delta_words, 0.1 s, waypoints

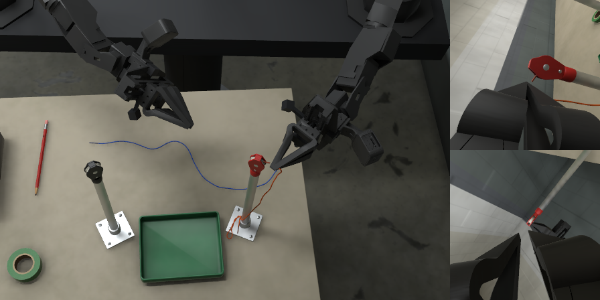R -25 874 489, 77 7 -63, 34 79 51, 12. L 122 872 412, -65 3 -76, 0 100 4, 0. Camera 1178, 4 89 45, 100 -4 0

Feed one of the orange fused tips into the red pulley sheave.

R right 0 tipaway 0 L down 2 near 1 tipaway 0
